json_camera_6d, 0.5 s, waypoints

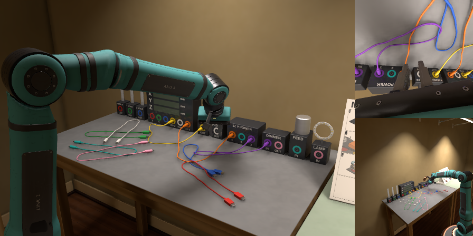R 143 54 1237, 12 66 74, -98 -3 19, 21. Camera 561, -3 -94 -34
{"arm": {"position": [0.143, 0.054, 1.237], "rotation": [-0.145, 0.751, -0.644, -0.982, -0.027, 0.189], "gripper": 0.021}}

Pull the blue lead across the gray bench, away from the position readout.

{"arm": {"position": [0.077, 0.064, 1.267], "rotation": [0.012, 0.640, -0.768, -0.999, 0.031, 0.011], "gripper": 0.021}}
